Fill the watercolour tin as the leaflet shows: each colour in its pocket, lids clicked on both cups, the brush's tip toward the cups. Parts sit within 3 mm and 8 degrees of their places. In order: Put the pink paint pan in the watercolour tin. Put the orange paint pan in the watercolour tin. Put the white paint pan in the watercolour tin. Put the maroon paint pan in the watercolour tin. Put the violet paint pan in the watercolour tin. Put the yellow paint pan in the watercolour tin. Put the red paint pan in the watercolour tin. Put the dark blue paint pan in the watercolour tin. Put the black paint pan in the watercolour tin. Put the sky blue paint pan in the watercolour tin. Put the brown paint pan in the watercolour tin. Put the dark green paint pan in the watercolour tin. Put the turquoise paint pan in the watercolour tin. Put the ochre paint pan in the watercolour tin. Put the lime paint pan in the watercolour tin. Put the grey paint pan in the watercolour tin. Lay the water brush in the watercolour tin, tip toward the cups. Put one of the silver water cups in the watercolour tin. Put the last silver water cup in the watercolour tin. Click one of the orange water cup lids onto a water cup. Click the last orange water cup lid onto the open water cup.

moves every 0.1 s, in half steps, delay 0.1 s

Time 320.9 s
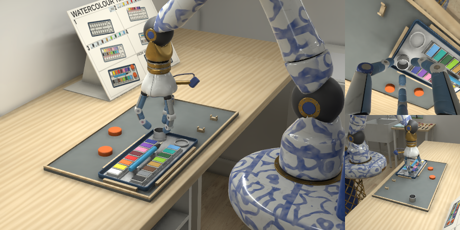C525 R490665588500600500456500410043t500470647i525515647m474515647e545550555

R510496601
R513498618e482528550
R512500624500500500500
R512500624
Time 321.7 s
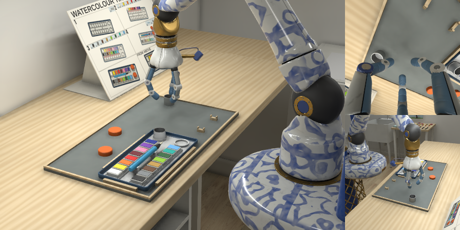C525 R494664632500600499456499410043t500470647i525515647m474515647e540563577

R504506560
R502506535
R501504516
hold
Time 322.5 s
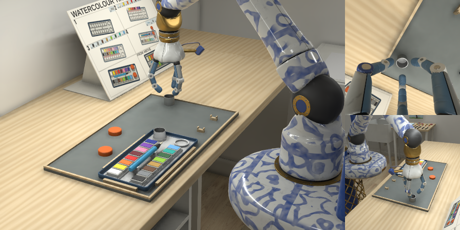C525 R496665646500600500456500410043t500470647i525515647m474515647e539570585

R498518502
R498526502
R500526500
R500520498
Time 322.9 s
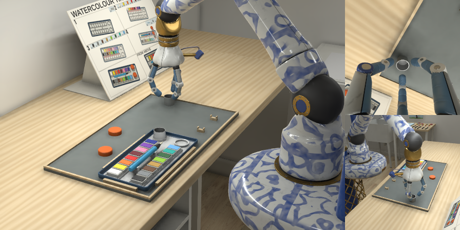C525 R495669646500600500456500410043t500470647i525515647m474515647e538571586

R500512500
hold
hold
hold
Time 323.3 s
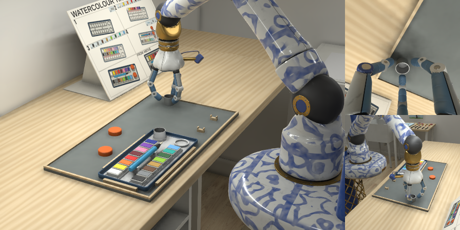C525 R495671646500600500456500410043t500470647i525515647m474515647e538572587

hold
Rt500503500i498498500m503499500
Rt500505500i496497500m504498500
Rt500505500i496497500m504498500
Rt500505500i495498500m504497500
Rt500505500i495498500m504498500
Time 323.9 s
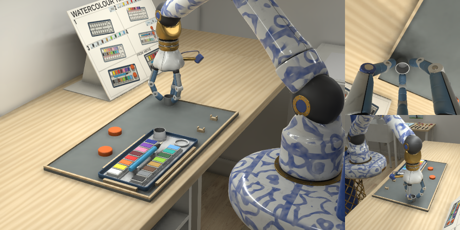C525 R495671646500600500456500410035t500475647i522512647m478513647e538572587

Rt500502499i497499499m502499499
Rt500506498i492495497m508496497
Rt500511495i487492493m513492493
R500496500t500513495i484491492m516491492
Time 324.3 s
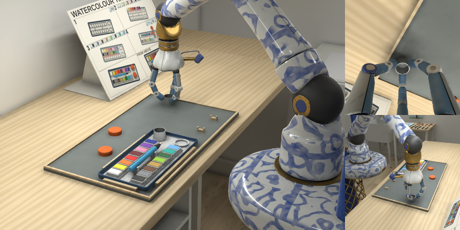C525 R495671646500600500456500410028t500479646i519511646m481511646e538572587

R500470500
R501446496t500512495
R504450474
R507470446
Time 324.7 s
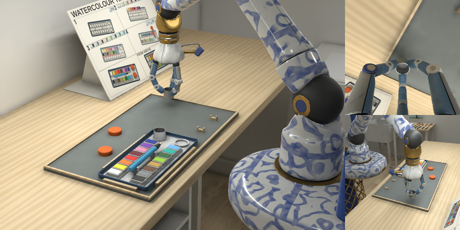C525 R495664645500600500456500410026t500480646i518511646m482511646e539570585

R510486416
R515494397
R517498387
R515500385
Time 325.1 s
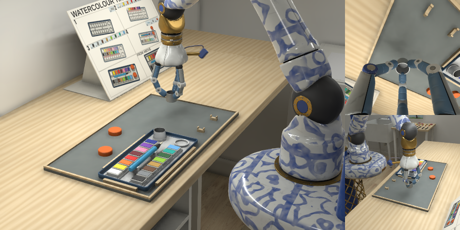C525 R498662627499600501456500410026t500480646i518511646m482511646e543560575

R515500385
R515500385
R515500383
R515500387
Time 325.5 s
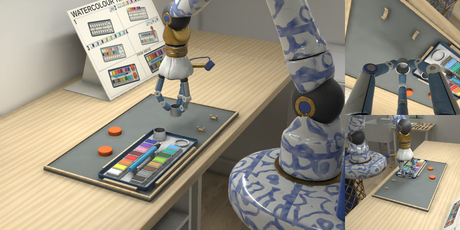C525 R501662603499600501456501410026t500480646i518511646m482511646e549551561

R513508399
R510516414
R506524436
R505526458
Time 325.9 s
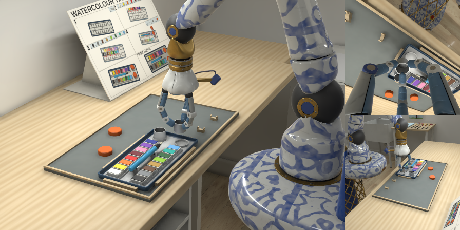C525 R504664583500600501456501410026t500480646i518511646m482511646e554546551

R503518480
R501508492
Rm514491493
hold
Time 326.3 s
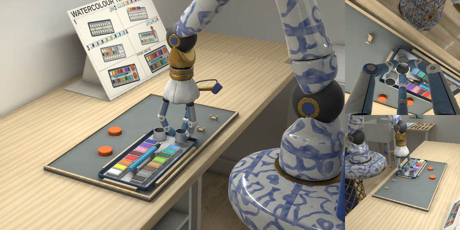C525 R504667579500600500456500410026t500480646i518511646m482511646e554546550

hold
hold
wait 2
R502504500
R504508501
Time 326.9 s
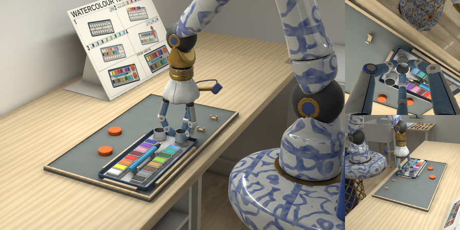C525 R504667579500600500456500410026t500480646i518511646m482511646e554546550

R502510500
R500510502
R500508500
R500506500
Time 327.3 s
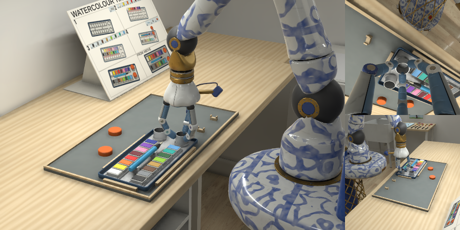C525 R505670579500600500456500410026t500480646i518511646m482511646e553547551

hold
hold
R500500500
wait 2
Rt500506498i492495497m507495497
Rt500499500i499500500m501500500
Ri501500500m499500500
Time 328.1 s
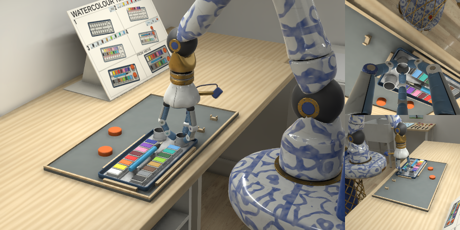C525 R505670579500600500456500410027t500479646i518511646m481511646e552547552

Rt500499500i501501500m499501500
Rt500498500i502501500m498501500
Rt500498500i502501500
Rt500494500i505503500m495503500
Rt500494500i505503500
hold
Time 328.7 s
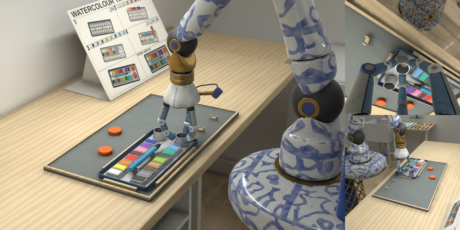C525 R505670579500600500456500410035t500475647i522513646m478513646e552547552

hold
R500490500
R500474500
R500464500
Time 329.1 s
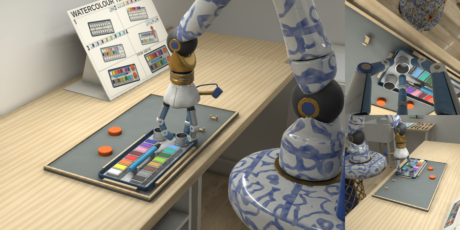C525 R505670579500600500456500410043t500470647i525515647m475515646e552547551

R502466500
R502476500
hold
hold
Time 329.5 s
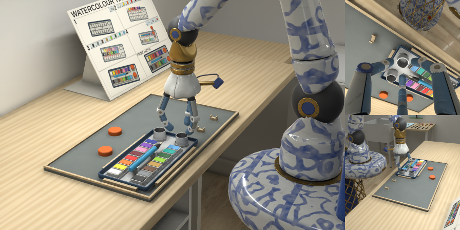C525 R505663579500600500456500410043t500470647i525515647m474515646e557545549

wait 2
Rt500499500i501500500m499501500
Rt500492503i507504503m493504503
Rt500479505i521512505m479512505
Rt500459502i535520502m467519502
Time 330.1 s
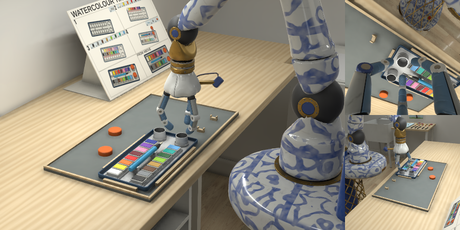C525 R505663579500600500456500410047t500468647i527516647m473516647e557545549

Rt500460498i537521497m464521498
Rt500473496i526515495m473516495
Rt500484496
Ri505503498m494503498
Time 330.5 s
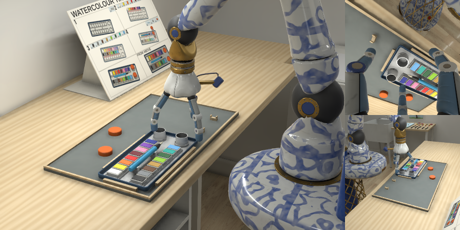C525 R505663579500600500456500410136t500424649i566538648m435538649e557545549

hold
Rt500499500
R498498500t500505500i498499500m503498500
R489500504t500511500i493496500m508496500
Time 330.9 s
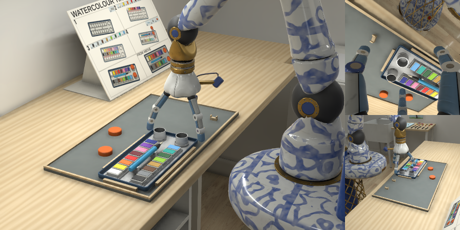C525 R505663579500600500456500410142t500416647i570541647m429541646e557545549

R480500509t500512500i490494500m510494500
R467500513t500510500i490494500m510494500
R459500516t500508500i490495500m510494500
R455500517t500506500i490495500m510495500
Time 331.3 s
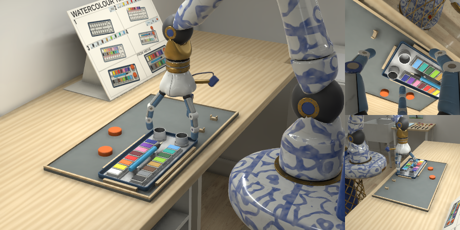C525 R501663581500600500456500410124t500430647i560535647m439535647e554546550

R454500519t500505500i490494500m510495500e466514511
R454498519t500506500i491494500m510494500
R455500517t500507500i490494500m510494500
R457500517t500508500i490494500m510494500
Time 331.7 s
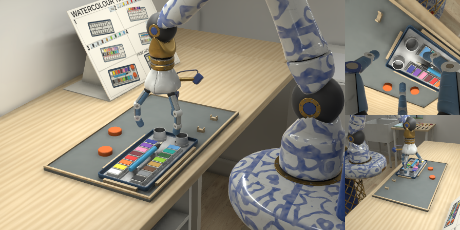C525 R490663585501600500456500410098t500438647i548527647m453527647e545550554

R457500517t500508500i490494497m510494497
R454498519t500509499i490494492m510494492
R454500519t500509500i490494489m510494489
R454500519t500509499i493496491m507496491
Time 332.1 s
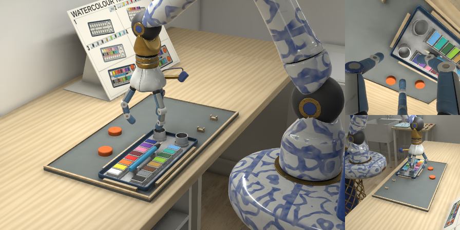C525 R482663588501600500456500410074t500448647i536521644m464521644e540553556

R457500517t500511494i496498494m504498494
R455500517t500512490i497499496m503499496
R455500517t500511488
R455500517t500510496i493496496m507496496
